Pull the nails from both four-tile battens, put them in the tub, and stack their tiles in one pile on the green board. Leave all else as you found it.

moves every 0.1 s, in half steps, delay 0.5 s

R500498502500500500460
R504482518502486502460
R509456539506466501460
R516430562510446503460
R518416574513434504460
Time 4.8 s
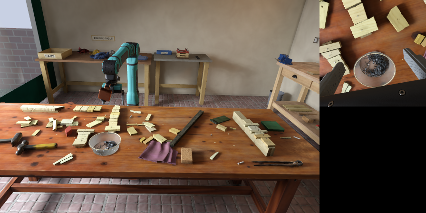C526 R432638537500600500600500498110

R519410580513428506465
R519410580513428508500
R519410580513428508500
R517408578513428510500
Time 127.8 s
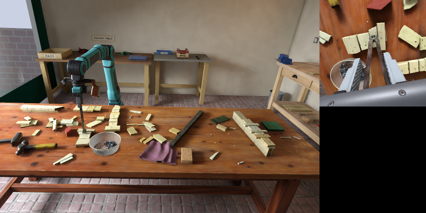C526 R384638528495600499488500599041

R428540488506500457500
R426540488506500455500
R442538492504502467500
R473532498
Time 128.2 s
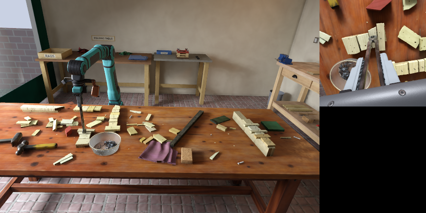C526 R383638529496600499488500599029

R516522502499502504500
R553512507497500521500
R578510510494500533500
R588510510493500537500
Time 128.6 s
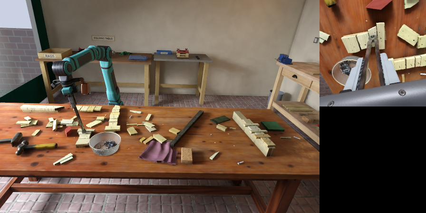C526 R373638527516599503487499599029

R572514508494500531500
R545516506497500521500
R523518503497500508500
hold
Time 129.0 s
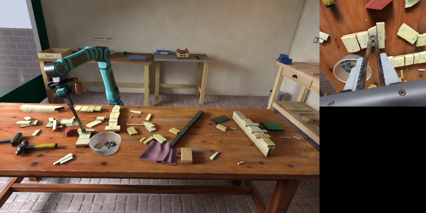C526 R372638527520598503488499599029

hold
hold
hold
R502518500498500502510
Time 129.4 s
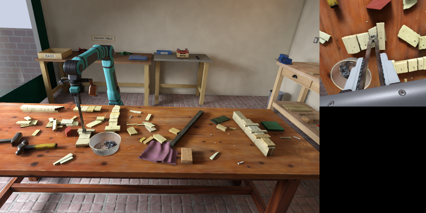C526 R383637528497600500488499599029

R502520500499500504505
R502520500499500506500
R500520502
R500522502
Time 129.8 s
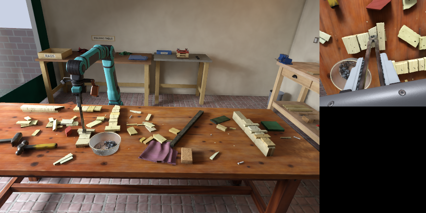C526 R383637528496600500488500599029

R498526502502500500466
R492526501501500496500
R483526496501500490500
R461528495503500475500
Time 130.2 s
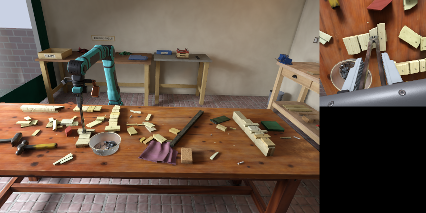C526 R384638528494600499488500599034

R438530492503500463500
R422534490505500451500
R420538491505500449500
R440536492503500463500
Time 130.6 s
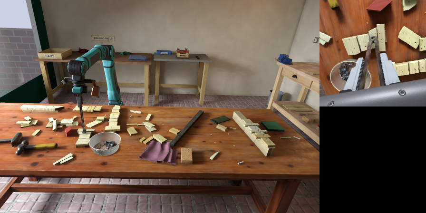C526 R383638528495600500488500599029

R471530496502500482500
R518518502499500506500
R558508508497500523500
R586504511495500537500
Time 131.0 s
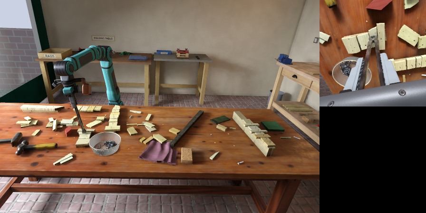C526 R372638527518598503488500599029

R597506513493500541500
R578510510495500535500
R549516507495500525510
R523518503496500517505
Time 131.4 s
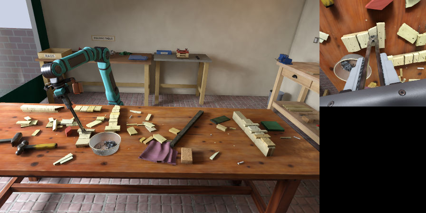C526 R370639526524597504487499599029

R506518501498500514500
R500518502498500512500
hold
hold
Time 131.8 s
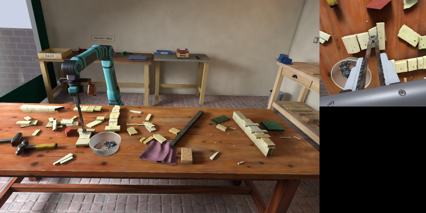C526 R382637528499600500488499599029

R500514502
hold
hold
R496514503502500500465
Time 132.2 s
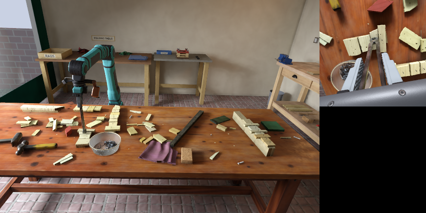C526 R383638528491600498488500599034

R492516501
R490518501502500498500
R486520498501500496500
R469522498500500488500
R451522495503500477500
R432526493504500469500
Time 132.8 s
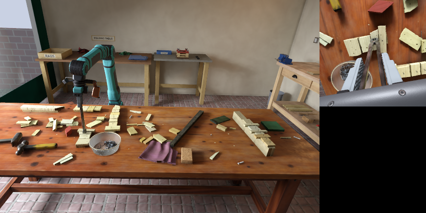C526 R383638528490600499488500599030

R422528490503500465500
R418530491505500463500
R418534491505500461500
R422538492505500463500
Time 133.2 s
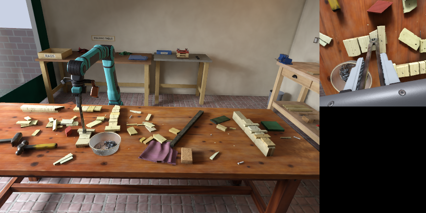C526 R382638528493600500488500599029

R428540492503502463500
R439542494503502465500
R447542495504502467500
R459540495502500473500
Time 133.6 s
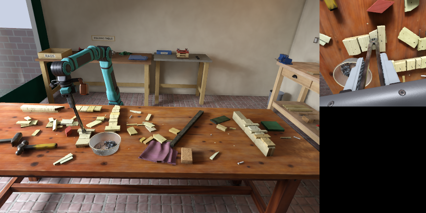C526 R371638527515599502487500599029

R469536496501500480500
R484528498500500488500
R496520501501500496500
R510502501499500506500
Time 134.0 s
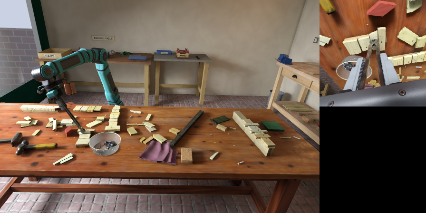C526 R359642525536593505488500599029

R523486503498500516500
R543468506496500529500
R562452510493500541500
R581438513492500547500
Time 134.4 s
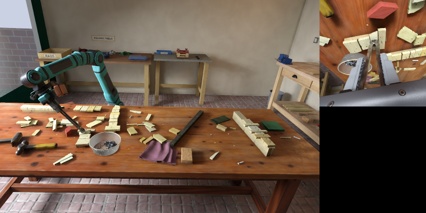C526 R353646524550587506487500599029

R593432516493500551500
R601432517493500551500
R607440514493500549500
R607446514492500547500
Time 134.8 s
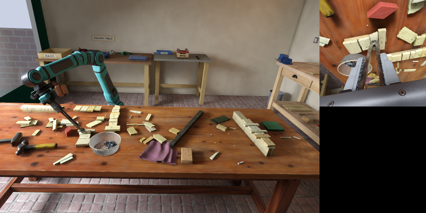C526 R355645524545589507487499599029

R601456515494500543500
R586466513495500535500
R568478511496500527500
R543486506
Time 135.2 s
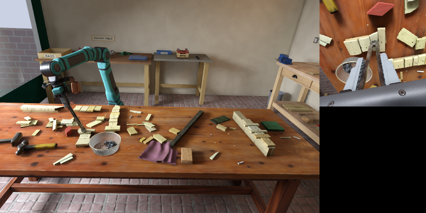C526 R367636526518598503487499599029

R523490505
hold
hold
hold
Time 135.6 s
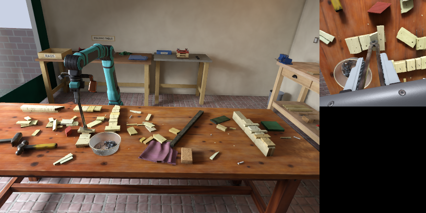C526 R383630528493600500488499599029

R494468501
R485444496
R470434488
R453442480
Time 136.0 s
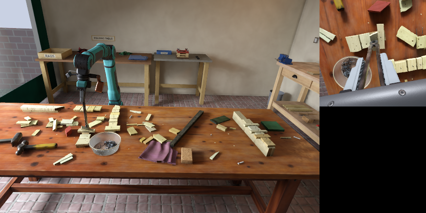C526 R388628529486599499488500599029

R433460471
R419476465
R408488460
R404492459
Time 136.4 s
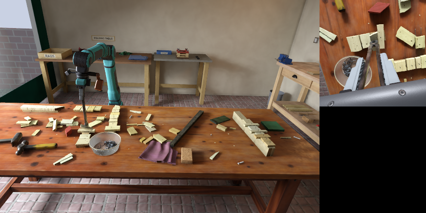C526 R387624528486599499488500599029

R401496457
R404498459
R412508461500500498500
R425520468
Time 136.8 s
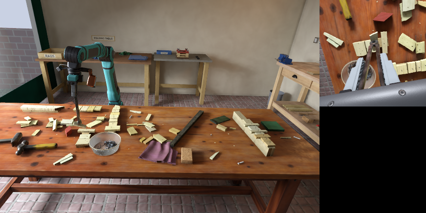C526 R377618523486599499488500599029

R444542477
R462558485
R481564492
R492560497
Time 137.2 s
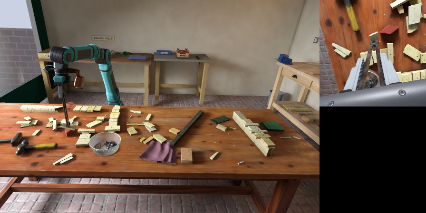C526 R360619516487599499488500599029

R498548500
R501540504
R501532504
R503530504
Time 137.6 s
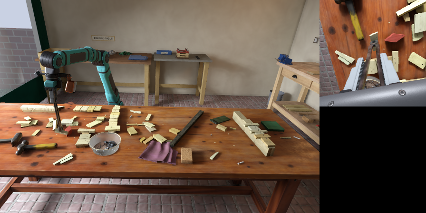C526 R353625512487599498488500599029

R502526502
R502524502
R502520502498500502500
R502516502499500506500
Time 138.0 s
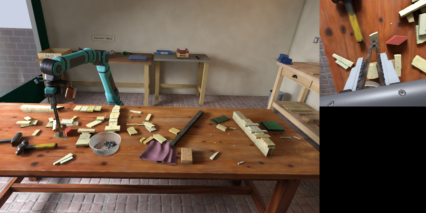C526 R352634512487599499488500599029

R502512502
hold
hold
hold
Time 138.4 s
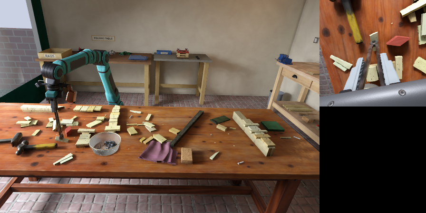C526 R352639512487599498488500599029

R490500499500500498500
R475504495501500494500
R453508492503500479500
R430512489503500465500
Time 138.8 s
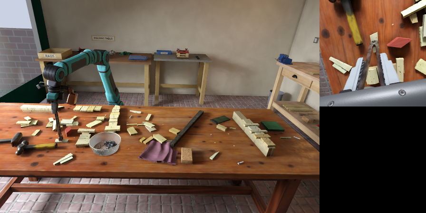C526 R352641512485599498488500599029

R412522490506500453500
R397530488506500443500
R397538488506500441500
R399544487506500439500
R408548490506500441500
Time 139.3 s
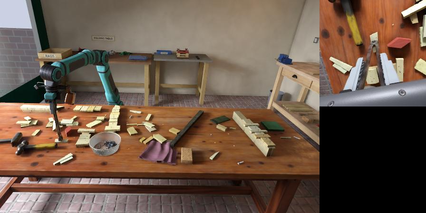C526 R349641511489599499488500599029

R416552491506500443500
R426556492505500447500
R437554494506500453500
R449548495505500461500
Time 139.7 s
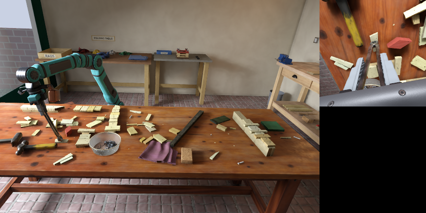C526 R335644510518598503488500599029

R461538497504500469500
R476526499
R492512501
R504490503499500506500
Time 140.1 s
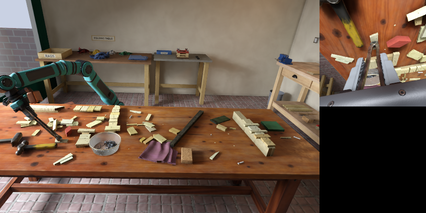C526 R321651508548588506487500599029

R519468504498500516500
R543440506497500535500
R564420510494500547500
R576418512495500549500
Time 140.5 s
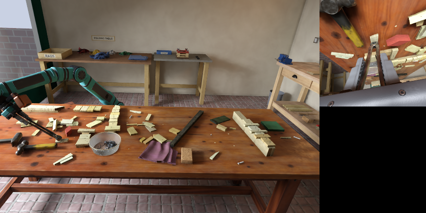C526 R314657507565576508487500599029

R574428512494500543500
R568440511495500537500
R564448510494500533500
R566452511494500533500
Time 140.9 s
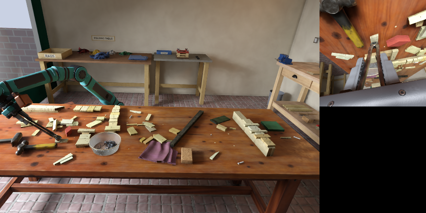C526 R315655507559580508487500599029

R568456511494500533500
R570460511494500533500
R572462510497500535500
R586462513495500539500
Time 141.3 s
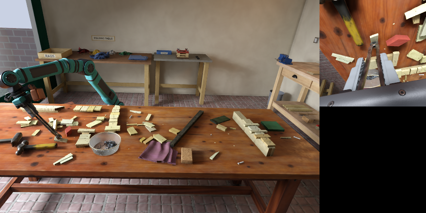C526 R326644508536593505488500599029

R599464513494500545500
R599468515494500543500
R584474513495500535500
R556484509497500521500
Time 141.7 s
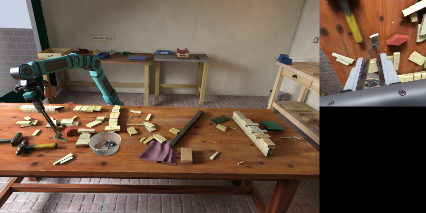C526 R336638510518598502488500599029

hold
hold
R504494503
hold
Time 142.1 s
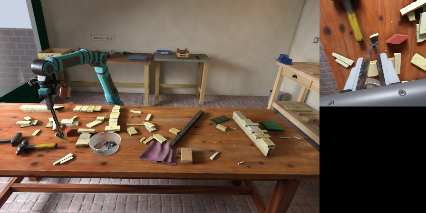C526 R350633511494600499488500599029

hold
hold
hold
R502494502
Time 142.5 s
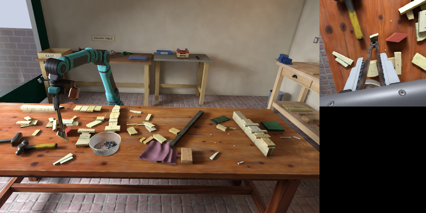C526 R356632512485599498488500599029

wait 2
R496508501
R490520499500500498500
R488530500
R488532500
R494532503
R496534501502500498500
R498528502
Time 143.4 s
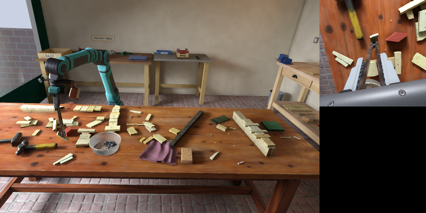C526 R357632512485599498488500599029

R498522502500500502500
R501514504
hold
hold
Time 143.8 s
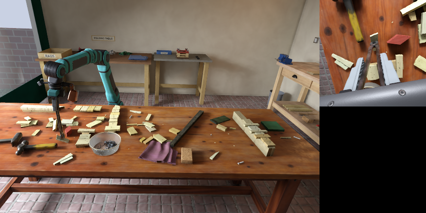C526 R354638512485599498488500599029

hold
R500512500502500500509
hold
R500510500
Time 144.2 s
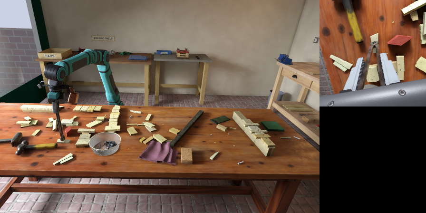C526 R354640512485599497488501599029

hold
hold
hold
hold
R500510502500500502509
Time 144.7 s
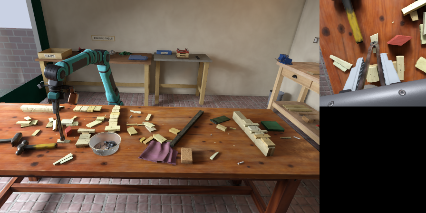C526 R354640512485599498488500599030

hold
hold
R500510500500500500509
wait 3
R500510502
